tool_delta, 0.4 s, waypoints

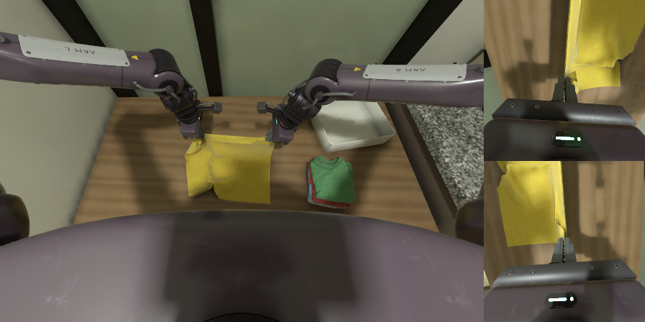R 94 569 365, -29 95 13, 5 -12 99, 2. L -141 571 381, 9 99 12, -6 13 -99, 2. Base. Head 0 64. Camera 724, 0 90 43, 100 0 0

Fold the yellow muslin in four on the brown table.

R488532535493499498499 L496469536507500501501 B500500500
